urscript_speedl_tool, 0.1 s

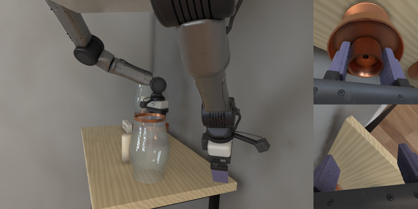R 189 259 584, 22 91 36, -32 41 -85, 94. L 6 250 1000, 0 100 0, -67 0 74, 48. Base. Camera 351, 0 16 99, 100 -2 0

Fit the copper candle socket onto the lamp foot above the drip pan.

speedl(in_tool([0.000, 0.000, 0.000, 0.00, 0.00, 0.00]), a=5) # right
rq_move(0) # right
speedl(in_tool([0.000, 0.004, 0.003, -0.01, 0.00, 2.12]), a=5) # left
rq_move(152) # left
set_base([0.000, 0.000, 0.00])
